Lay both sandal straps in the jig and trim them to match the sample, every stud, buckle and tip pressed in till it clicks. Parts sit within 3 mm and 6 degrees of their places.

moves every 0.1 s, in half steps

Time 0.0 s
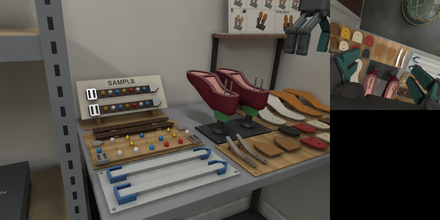C520 R588514392500600500411500455112e693442335

R500500500500500500460
R487502496500508500460
R469506489500522500460
R447512483500530500460
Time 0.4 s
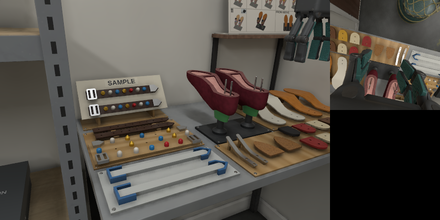C520 R583515391500600500406500465068e690440336

R429516476500532500464e441466515
R417518470500532500500e427464518
R407520469500532500500e417460517
R403522471500532500500e410462519
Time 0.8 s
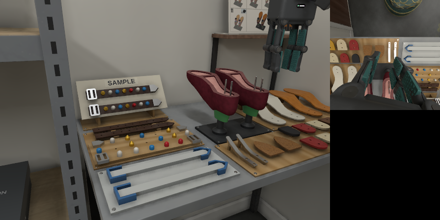C520 R564519384501600500401501489035e674431339

R402522475500532500500e404466519
R401526482500532503500e400470517
R399526489500532503500e396476516
R400526498501532501500e394484518
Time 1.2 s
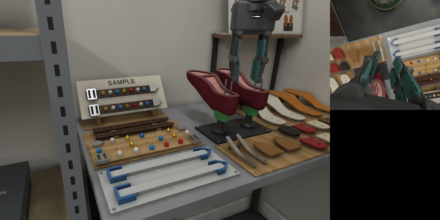C520 R543525381501600500401501513035e651424343

R401530505501532501500e393492519
R403532517500532503500e393500519
R404534530499532501500e396510519
R412534540500532500500e400518520
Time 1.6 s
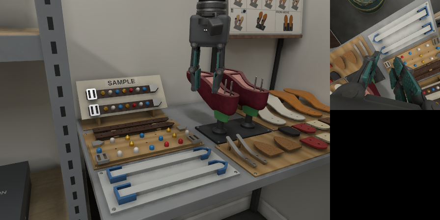C520 R522532385501600499407501537035e627424347

R416536547501532501500e404524519
R419540552501532501500e407530519
R422544555501532501500e408538520
R425548558501532501500e413544519
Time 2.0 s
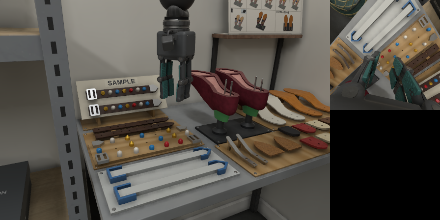C520 R505541396501600499419501558035e606431351

R429550559501532501500e415550519
R433554561501534501500e418556518
R436556563503534503500e423560517
R442556560501532501500e427564516
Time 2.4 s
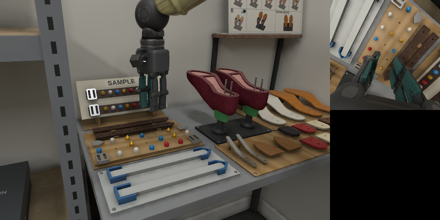C520 R490553409501600499435501576035e588444355

R447554558501532501500e430566513
R454548550501532501500e442558508
R467538540503532500500e453548505
R481522529503524500500e470530502
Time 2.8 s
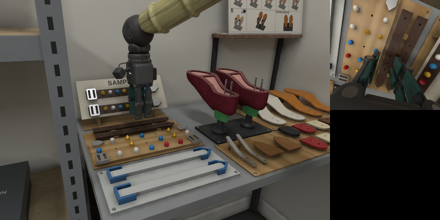C520 R481563418501600499455501589035e574457358

R489512517e484516499
hold
R500500503501500501500
hold
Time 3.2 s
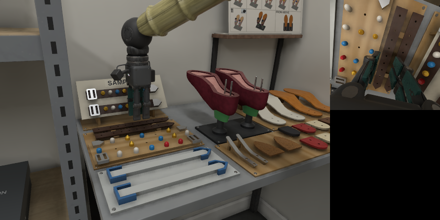C520 R480564420500600500457500590035e572459358

hold
R500502500
R497512500
R497524500
R497540500
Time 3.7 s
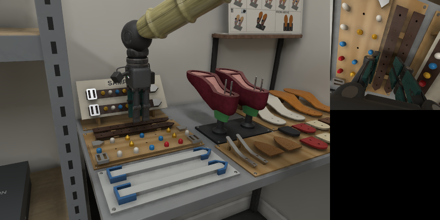C520 R480566420500600500457500590035e571460358

R497550500
R497542500500502500500
R497526500
R499512499
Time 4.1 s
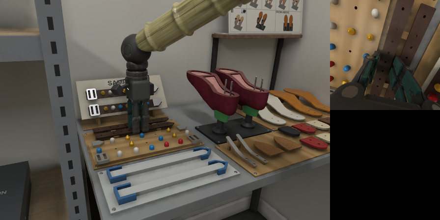C520 R479575420500600500458500591035e569465359

R501506499
hold
R500500500
hold
hold
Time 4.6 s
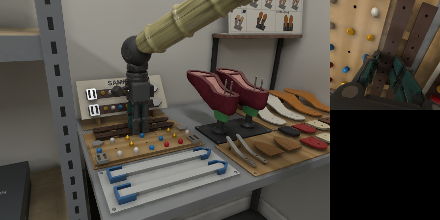C520 R479575420500600500458500591035e569465359

R506488503e510496504
R511476505e517488503
R523484511e521488504
R531504514e523496508
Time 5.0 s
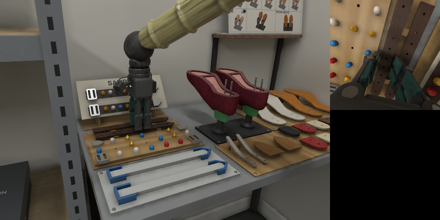C520 R482572421500600500458500591035e572463359

R523514511e517502508
R510514504
R499510499
R499506499
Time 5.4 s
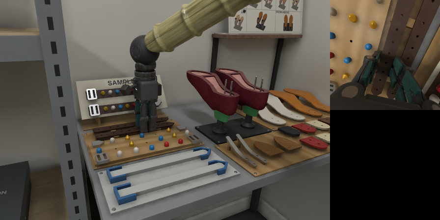C520 R485575423500600500458500591035e574464361

hold
hold
hold
hold
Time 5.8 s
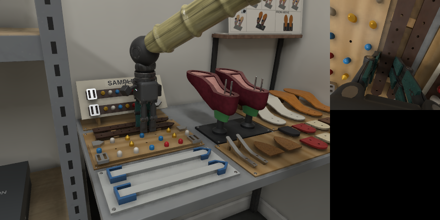C520 R485576423500600500458500591035e574464361

R500500500500500500465
hold
hold
hold
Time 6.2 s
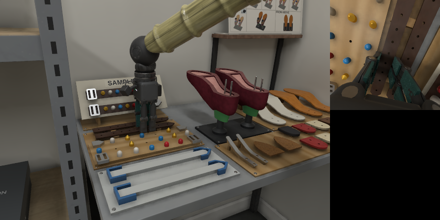C520 R485576423500600500458500591029e574464361

R501490496
R503472491
R512466473
R526476442e534442485
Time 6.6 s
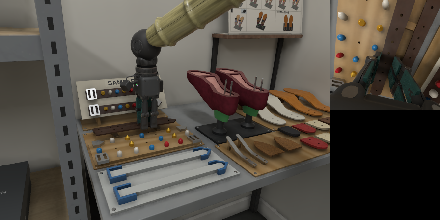C520 R487571418500600500458500591029e575459359

R538490417e539434482
R545496407e541430478
R546498403e535434475
R546500400e531436471
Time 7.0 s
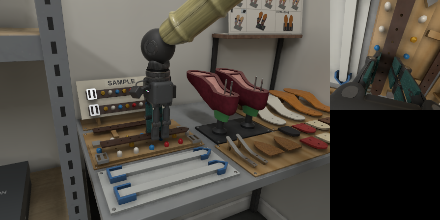C520 R497570398500600501458499591029e584444354

R546498400e526440470
R546498400e525444468
R546500403499502499500e521448467
R546500403e515450464
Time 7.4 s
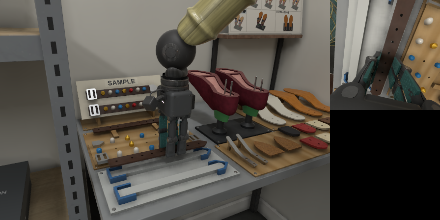C520 R507570377500600501459499591029e589431347

R541500412e511456466
R534502424e505466472
R525506449e501480482
R514510471e497492492
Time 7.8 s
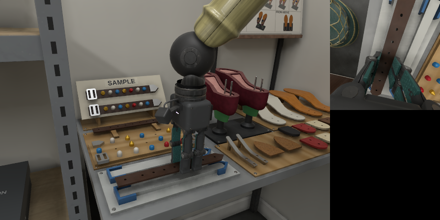C520 R513571362500600500459500591029e590423340

R505510486e497502500
R500508497
R500504500
hold
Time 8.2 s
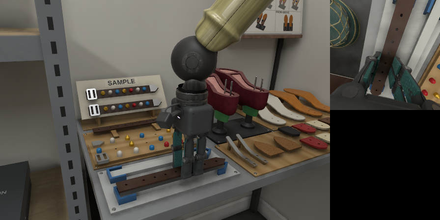C520 R514572361500600500459500591029e589423340

hold
R501506501500498500500
R503514503
R501512501
R499506501
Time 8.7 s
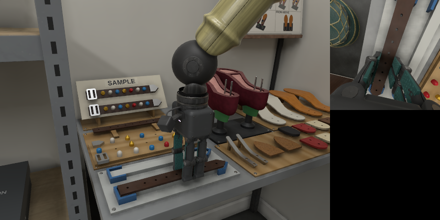C520 R514574362500600500458500591029e589424341

R499502499
R500504497
R501504499
R503504500500500500500
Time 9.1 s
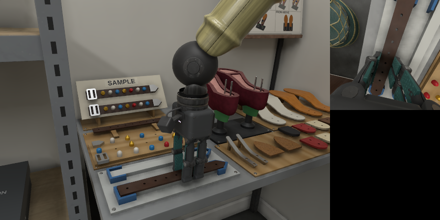C520 R514575362500600500458500591029e589424341

R501502501
R499500501
R499502501
hold
hold
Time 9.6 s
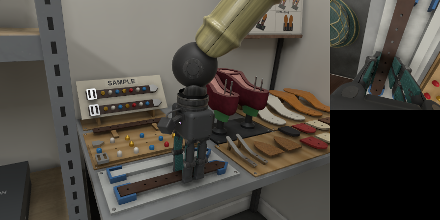C520 R514575362500600500458500591029e588425341

R500502500500500500510
R500502500500500500509
hold
hold
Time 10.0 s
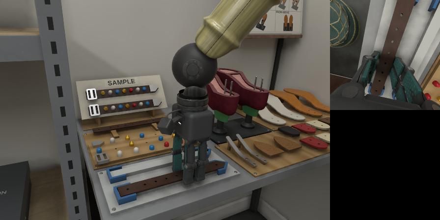C520 R514575362500600500458500591038e588425341

R499488501
R497470503
R488462521e521494501
R471468550e515516520
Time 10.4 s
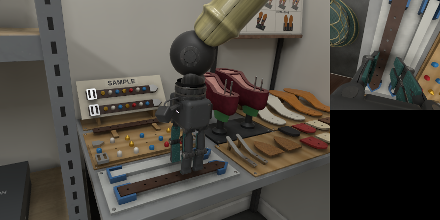C520 R512569365500600500458500591038e591423341

R456484577e498534531
R448496591e485546536
R447500593e478554537
R445500594e474556533
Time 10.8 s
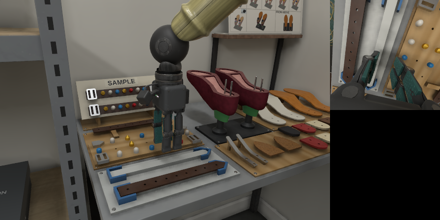C520 R501568385500600499458501591038e588433348

R444500596e468558530
R444500596e465560528
R447500596e461564526
R445502597e458570523
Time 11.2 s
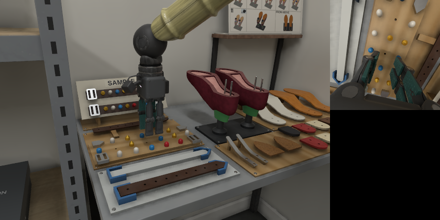C520 R489568406500600499458501591038e581447355

R442502597e452576521
R442502597e445582517
R449504587e445580511
R459508571e452574507
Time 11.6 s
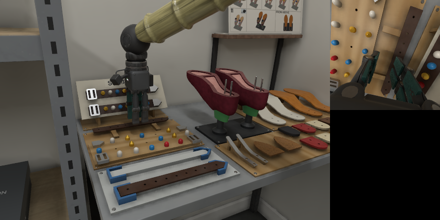C520 R478568425501600499458501591038e569465359

R471514550
R482520527
R492520509
R497512500
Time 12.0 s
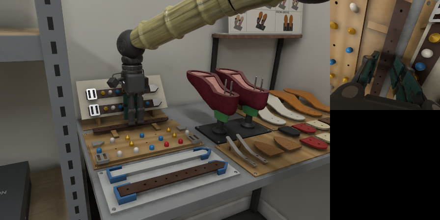C520 R475572430500600500458500591038e563475360

R500504500
hold
hold
hold
R500506500
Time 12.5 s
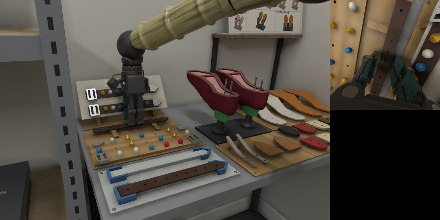C520 R475572431500600500458500591038e563475360

R500512500
R499516499
R499512499
R500508500
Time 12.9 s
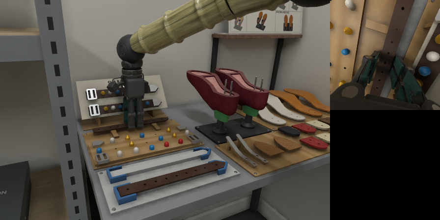C520 R474575430500600500458500591038e563476360

hold
hold
hold
R500500500500500500462
hold
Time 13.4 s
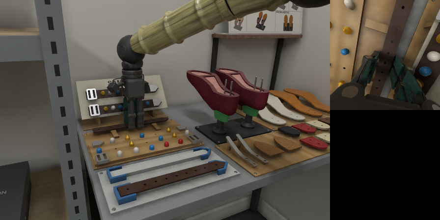C520 R475576431500600500458500591036e563476360

hold
hold
R501498499
R504484493
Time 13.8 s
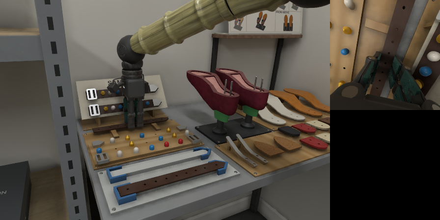C520 R475576430500600500458500591029e563476360

R508472483
R519474457
R530486434e544430495
R537494419e549426492
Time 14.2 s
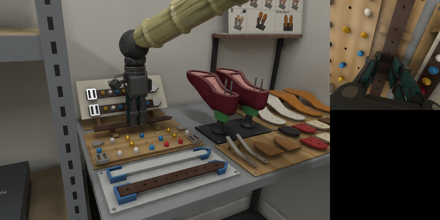C520 R479571422500600501458499591029e569464359

R542496413e544428486
R542498410e539430482
R542498410e535436481
R542500410e529440478
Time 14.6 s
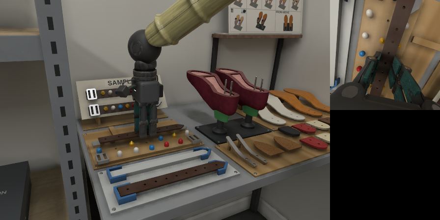C520 R488571403500600501458499591029e578449355

R542500410e526444475
R542500410e525446474
R541500414e519450474
R533500429e514460477
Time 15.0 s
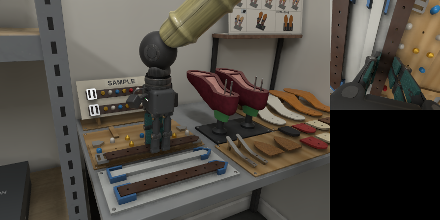C520 R497571384500600501458499591029e583436349

R524502443e508472483
R515508464e504486490
R508510483e499498496
R503510494e497504500
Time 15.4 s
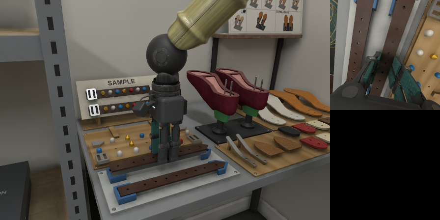C520 R501572375500600500458500591029e584432346

R501506499e499502501
R500502500e499500501
Re499500501
hold
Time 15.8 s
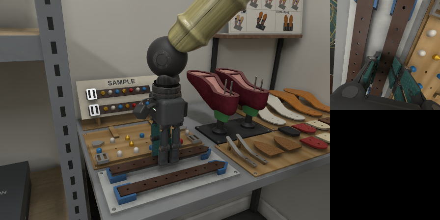C520 R501573375500600500458500591029e584433346

hold
R500502500
R500504500
R499506501
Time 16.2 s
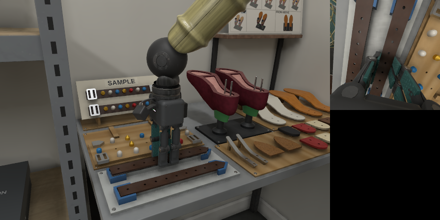C520 R501574375500600500458500591029e583433346

R499506501
R500504497
hold
R501504499500502500500
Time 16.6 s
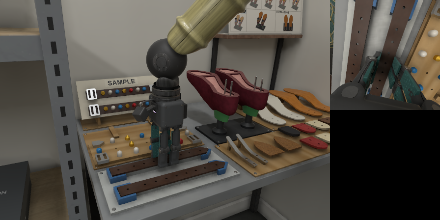C520 R501575375500600500458500591029e583433346

R503504500
R501502501
R500500503
R499500501
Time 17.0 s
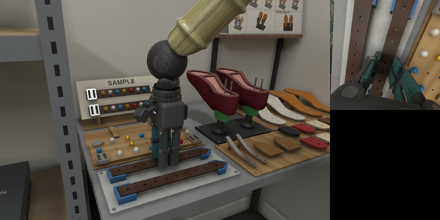C520 R501575375500600500458500591029e583433347

R500502500
hold
hold
R499502501500500500510
R499502501500500500508
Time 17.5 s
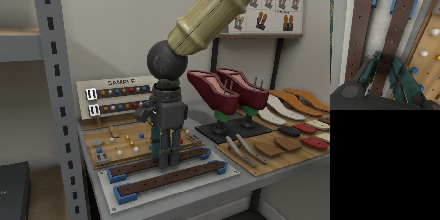C520 R501575375500600500458500591039e583433347

hold
hold
R501492499
R501480501
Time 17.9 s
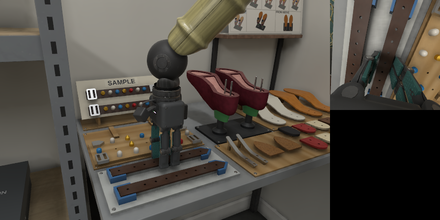C520 R501574375500600500458500591037e583433346

R510474515500482500500e534498511
R523478534500448500500e561518534
R535490550500426500500e576534548
R542498557500418500500e579542551
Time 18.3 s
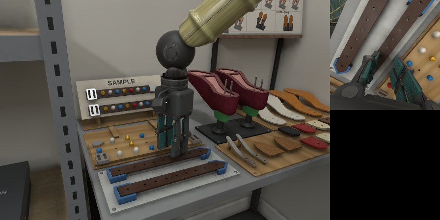C520 R507571383500600500426500567037e594436352

R542498560500416500500e579546548
R544498561500416500500e573546542
R542500560500418500500e567546537
R542502560501418501500e566546533
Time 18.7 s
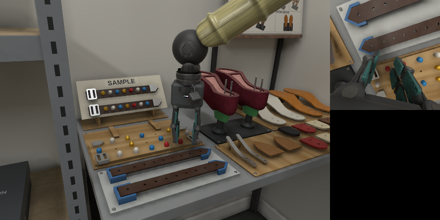C520 R516570396500600500400500510037e610446362

R539502554501418501500e557544527
R533502546500416500500e550542523
R522506532501436499500e533534518
R512510517501470499500e513520510
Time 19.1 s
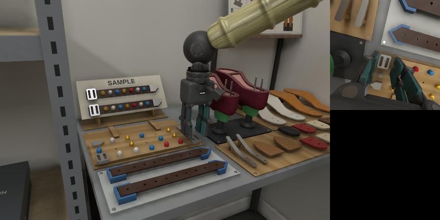C520 R523572405500600500409500459037e621455367

R506510508e503508503
R501506504
hold
R499500499
hold
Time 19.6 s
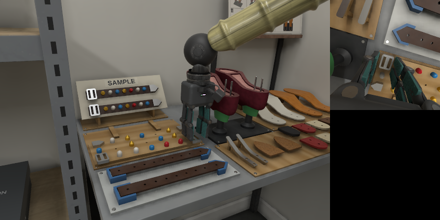C520 R523573406500600500409500458037e621457368

hold
hold
R497510500
R496518499
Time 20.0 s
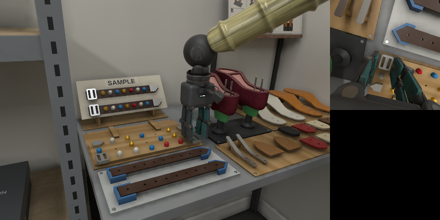C520 R523574406500600500409500458037e621457368

R497516500
R499506501
hold
R499500499
hold
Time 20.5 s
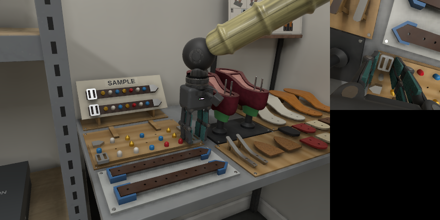C520 R522576406500600500409500458037e619458368

hold
R500500500500500500463
hold
hold
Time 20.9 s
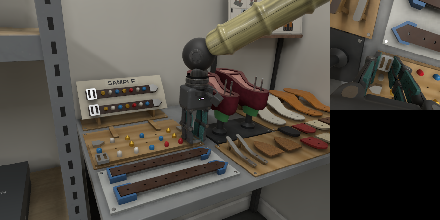C520 R522576406500600500409500458029e619458368

hold
R500498500
R499482496
R493466487
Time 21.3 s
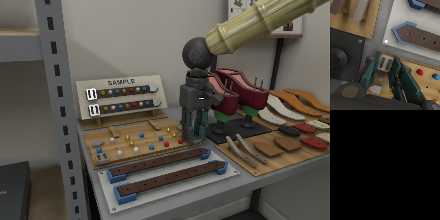C520 R522574406500600500409500458028e620457368

R475466462e491476489
R456478439e473476488
R445492422501500499500e456478488
R439498413e447480485
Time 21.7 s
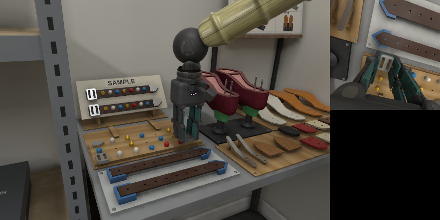C520 R514569394501600501409501458028e614452365

R438500412e443480484
R439498413e443482484
R439498413e443482481
R439500411e439486480
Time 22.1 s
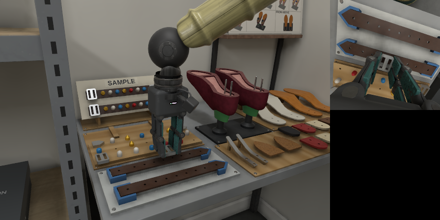C520 R500569375501600501409501458028e601447361

R437500409e436488477
R439500413e437488476
R446502420e442490477
R452500432e447492480
